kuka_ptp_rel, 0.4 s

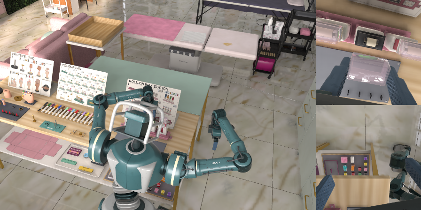R joints 142 71 -124 112 -71 100 -66, 377 -359 241, 0 -2 -100, -97 -23 0, 110. L joints 100 28 -88 88 -85 92 -119, 512 96 201, 10 -5 -99, 0 -100 5, 54. Torso joints 344. Base. Camera -857 -374 1466, 74 23 -63, 32 -95 4

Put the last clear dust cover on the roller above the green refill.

L: PTP_REL {A1 -1.47, A2 -0.71, A3 -0.27, A4 -3.70, A5 -2.44, A6 -2.85, A7 -3.04}
L: GRIP(44.4)
